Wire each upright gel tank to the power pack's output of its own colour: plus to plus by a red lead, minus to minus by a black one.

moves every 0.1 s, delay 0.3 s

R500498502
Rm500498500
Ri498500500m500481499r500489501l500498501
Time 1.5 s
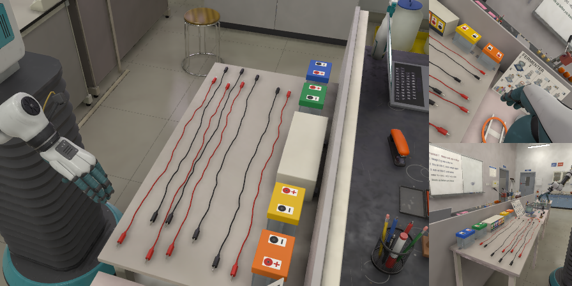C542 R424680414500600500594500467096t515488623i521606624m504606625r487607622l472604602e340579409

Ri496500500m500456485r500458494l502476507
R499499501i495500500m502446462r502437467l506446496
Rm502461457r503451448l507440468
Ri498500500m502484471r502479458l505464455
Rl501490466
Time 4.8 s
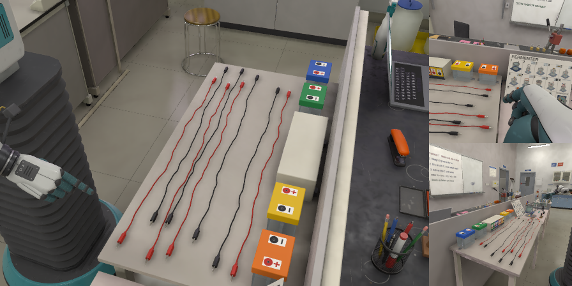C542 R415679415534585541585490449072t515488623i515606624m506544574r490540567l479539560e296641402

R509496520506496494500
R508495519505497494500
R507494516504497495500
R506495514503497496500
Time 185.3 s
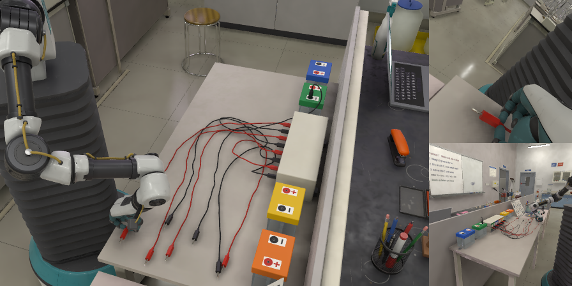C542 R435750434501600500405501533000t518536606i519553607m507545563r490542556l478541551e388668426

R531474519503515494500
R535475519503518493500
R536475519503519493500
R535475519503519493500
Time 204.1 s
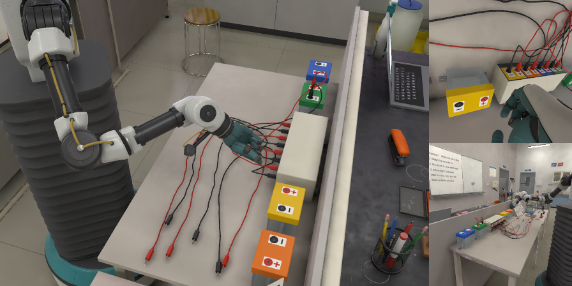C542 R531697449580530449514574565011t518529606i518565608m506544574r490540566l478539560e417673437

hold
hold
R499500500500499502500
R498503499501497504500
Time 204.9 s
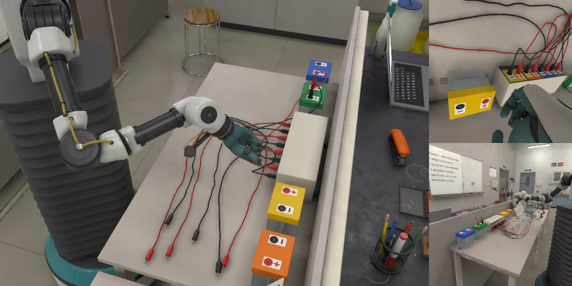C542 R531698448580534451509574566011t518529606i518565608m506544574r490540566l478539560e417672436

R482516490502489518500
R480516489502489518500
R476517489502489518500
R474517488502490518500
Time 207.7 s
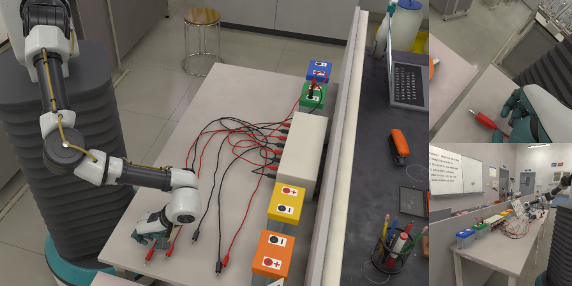C542 R455748418500600500404500529011t518529606i518565608m506544574r490540566l478539560e410665429

R497504501t500506498i501495498m500500498r500500498l501500498
R496508501t500503499i500498499m500500499r499500500l501500500
R497509501t501506498i501495498m500500498r500500498l500501498
R498508501t500499501i500499501m500500501r500500501l500500501
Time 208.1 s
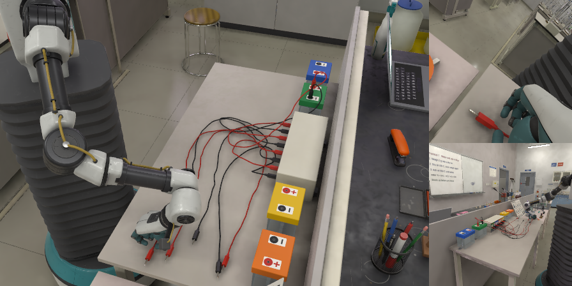C542 R455749418500600500404500529009t518530606i518564607m506544574r490540566l478539560e410665429

R499505501t499497502i499502502
R500502502t499496502i499503502
hold
Rt500499500
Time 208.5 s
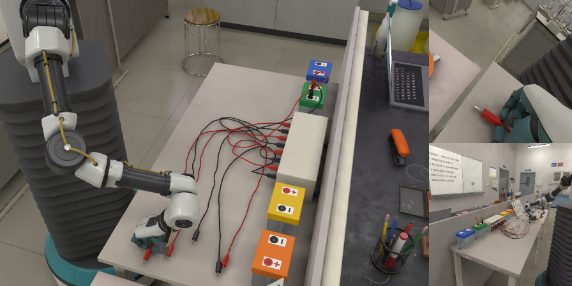C542 R454753418500600500404500529004t518533605i518561607m506543573r490540565l479539559e410669431

hold
Ri500502501
Rt500505500i500496501
hold
R500500501i500495500
Rt500502500i501495500
Ri501495500
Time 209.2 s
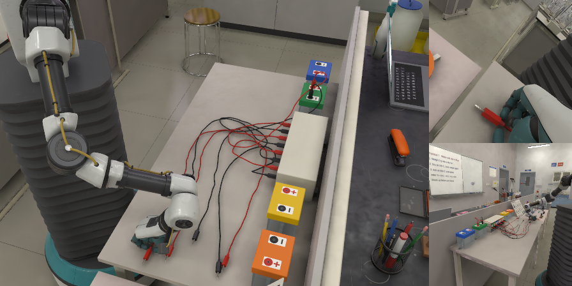C542 R454753418500600500404500529006t517532606i518562607m506544574r490540566l479539560e410670432

R500500501t500497500
Rt500498499i499500500
Rt501502498i500499499m500500499r500500498l500500499
Rt501506498i501496498m500500497r500500497l501500497
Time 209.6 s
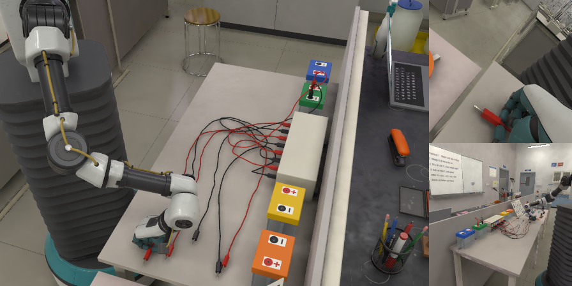C542 R454753418500600500404500529000t517536606i519557607m506544574r490540566l479539560e411670432

Rr500500497
Rm500500497r500500497l501501497
Ri500496499m500500497r500500497
Rm500500497r500500497l500500498
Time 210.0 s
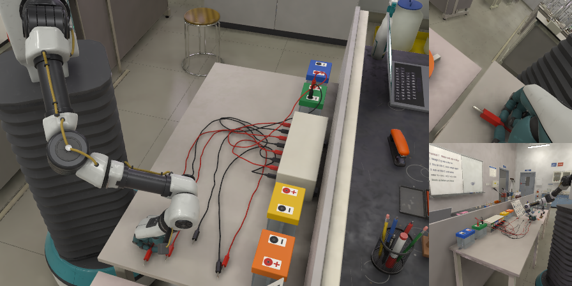C542 R454753418500600500404500529000t518536605i519555606m506544573r490540564l479539558e410670432

Rt500504498m500500497r500500497l500500498
Rm500500497l500500498
Ri501496499m500500497r500501497l500501498
hold
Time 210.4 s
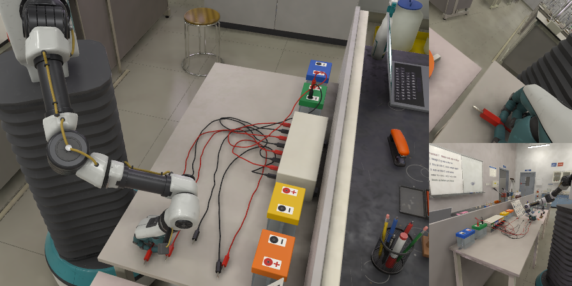C542 R454753418500600500404500529000t518537606i519554606m506544569r490540561l479540555e410670432

Rm500501497l500501498
Rr499501499
hold
hold
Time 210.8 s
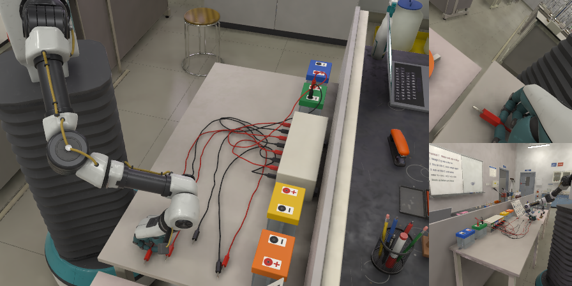C542 R454753418500600500404500529000t518537605i519554607m506544565r490541557l479540552e410670432

R500498501r500502499l500501500
R500495502
R501488504
R503480507
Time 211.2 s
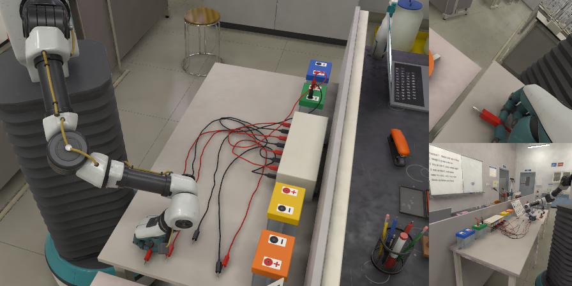C542 R454753418500600500404500529000t518537605i519554607m506545563r490542556l478541551e410670432

R509473511500503498500
R516470516500506496500
R526469519500510494500
R534470521501513492500
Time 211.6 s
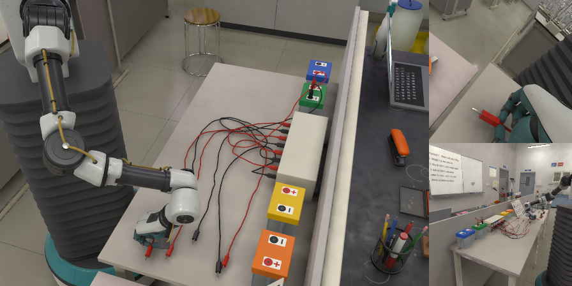C542 R455749419500600500404500529000t518537606i519554607m506545563r490543556l478542551e410666429

R540472522501516491500
R542472523501517491500
R541473523501518491500
R540472521501518491500
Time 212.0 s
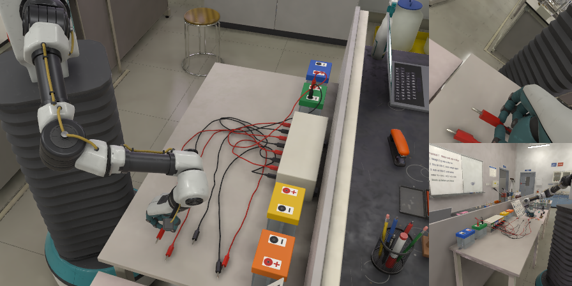C542 R466737427509600500410508543000t518537606i519554607m506545563r490543556l478542551e413656424

R538471521502519492500
R536471520502519493500
R533471519502520494500
R532471518502520494500
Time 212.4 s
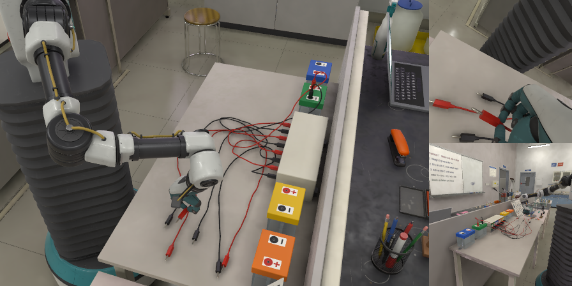C542 R482727435520598497425518563000t518537606i519554607m506545563r490543556l478542551e418652424

R530472517502520494500
R529473516502519495500
R527474515502519496500
R526474515502520496500
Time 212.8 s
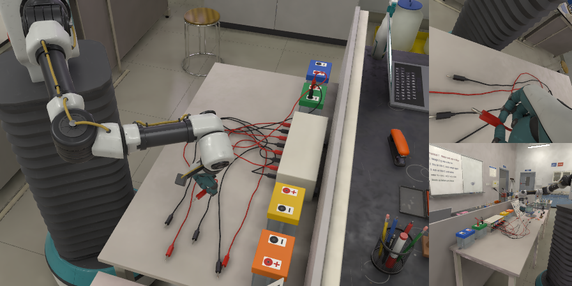C542 R496716442527596493446521582000t518537606i519554607m506545563r490543556l478542551e421649424

R525476513502520496500
R524477512502520496500
R523479511502520497500
R522481510502520497500
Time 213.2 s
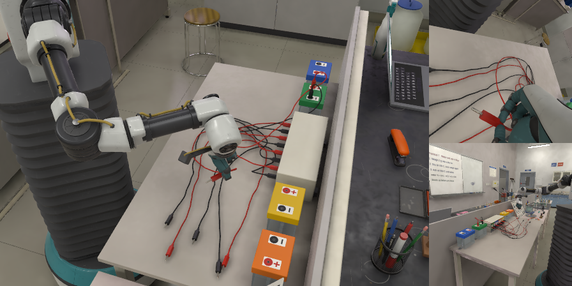C542 R507706448529595488471521594000t518537606i519554607m506545563r490543556l478542551e424649425

R521482509502520497500
R521483508502520496500
R520484507502520496500
R519486507502520496500
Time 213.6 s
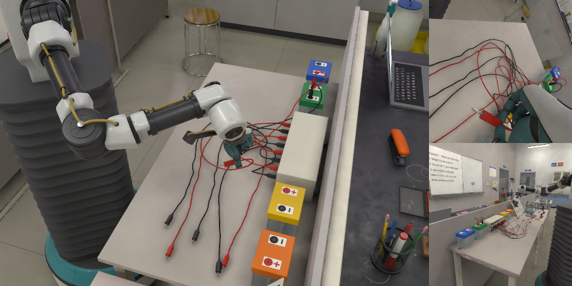C542 R516699451529594483499518598000t518537606i519554607m506545563r490543556l478542551e427651428

R519486506502521496500
R518487506502520495500
R518488505501520495500
R517489505501520495500
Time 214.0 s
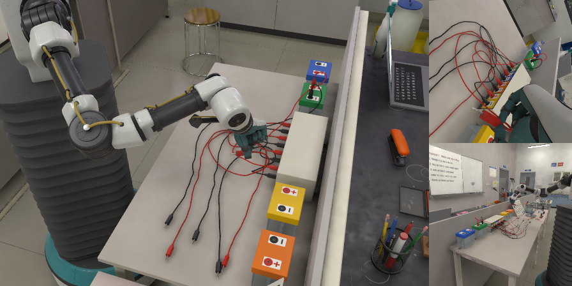C542 R524693454528593478526515595000t518537606i519554607m506545563r490543556l478542551e429655431

R516489505502520494500t500504499
R515489504502519494500
R514490504501519493500t500502499i500497499m500500501r500499501
R513490504501519493500i500498499m500500503r500499502l501499502
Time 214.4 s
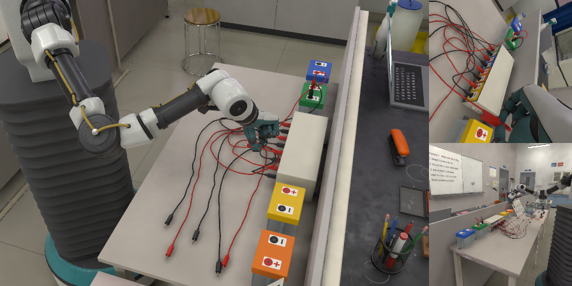C542 R532689455526592472553510584000t518537606i519554607m506545563r490543556l478542551e432660436

R512490505501519492500i500497499r500499503
R511489504502519492500m500499503l501499502
R509490504501519492500t501503499
R508490504501518492500
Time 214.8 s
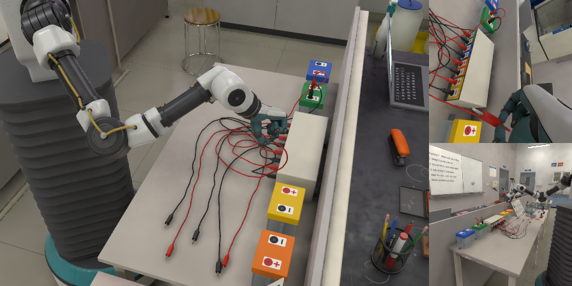C542 R538686456527591468573503568000t517536606i519554608m506545565r490542557l478541552e434666442

R506490505501516492500l500500501
R504491504501514493500
R502493503500511495500r500499501
R501495502500507496500
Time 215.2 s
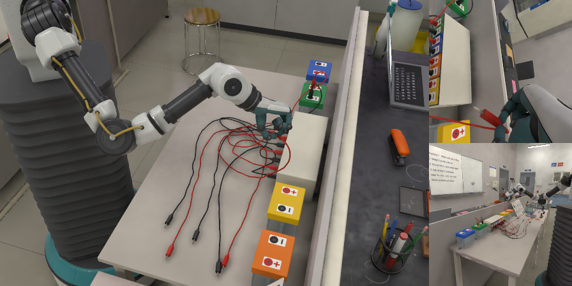C542 R542682458528589463588492547000t517536606i519554608m506544567r490542559l479541554e437673450

R500496501m500500501
R499497501500501499500
R499498501
hold
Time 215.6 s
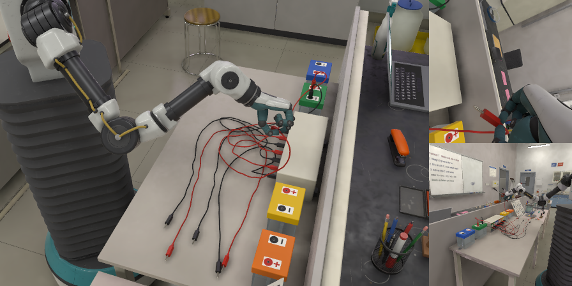C542 R543680458529587460592486535000t517536606i519554608m506544567r490541560l478541554e438677456

hold
B501501501
B505505506
B513512514
B522520523
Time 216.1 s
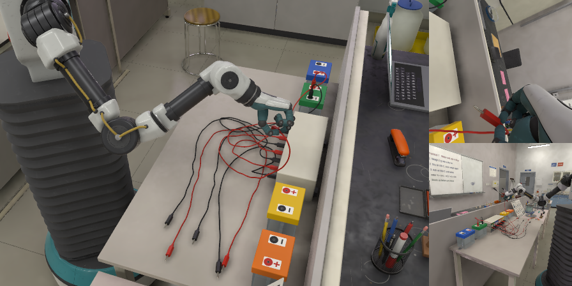C542 R543680458529587460593485535000t517536606i519554608m506543567r490541560l478541554e438677456

B530527531
B536534538
B540539544
B544544549
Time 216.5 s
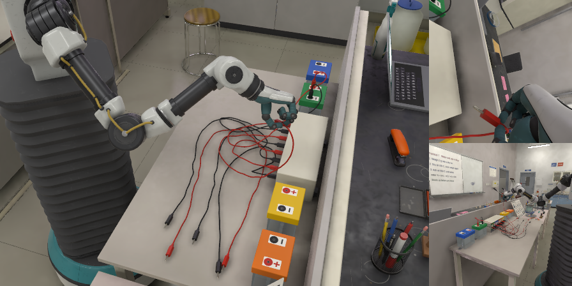C542 R548680468530587462591485538000t517536606i519554608m506543567r490541560l478541554e444677464

B547545552
B547546552
B547545552
B544543549
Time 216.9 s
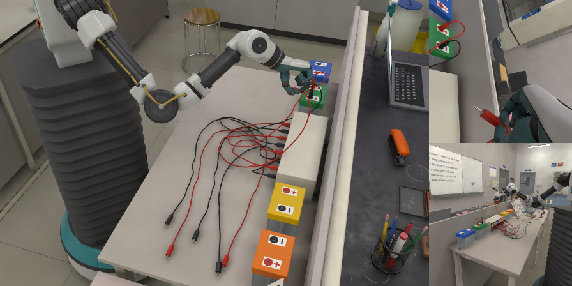C542 R566680511534587465586485549000t517536606i519554608m506543567r490541560l478541554e462677493

B541539545
B535534539
B530528533
B523521525
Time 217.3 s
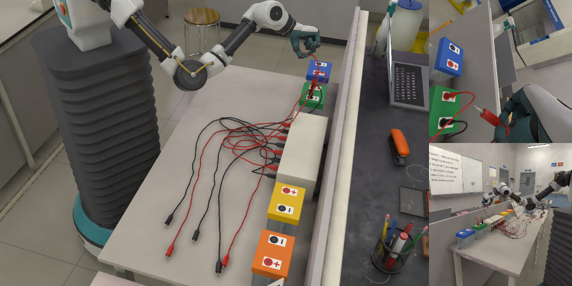C542 R580680564539587471578486561000t517536606i519554608m506543568r490541560l478541554e480677530

B514513515
hold
hold
hold
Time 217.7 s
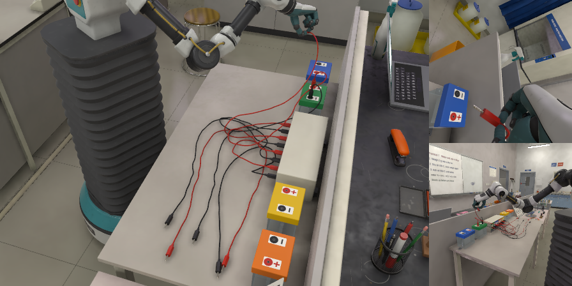C542 R584680600542587474572486568000t518536606i519554608m506543568r490541560l478541554e488677555

Rt500502499i500498499
R499498504t500502499m500501499r500501499l501500499
hold
Ri500498499m500501498r500501498l500500499
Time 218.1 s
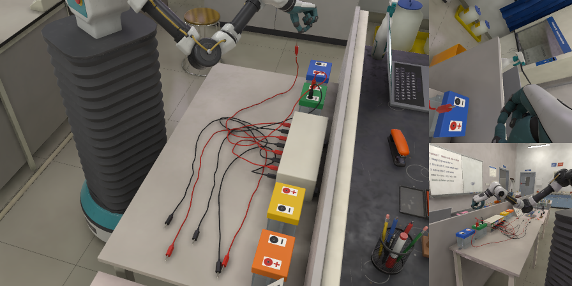C542 R584680602542587475571485569000t518539605i519552607m506543568r490541560l478541554e489676557

Rm500500499
hold
Rt500502499
hold
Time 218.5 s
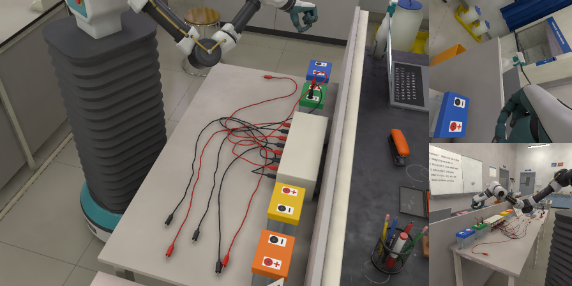C542 R584680603542587475571486569000t518539605i519552607m506544566r490542559l479541553e489677559

hold
Rt500502500
hold
hold
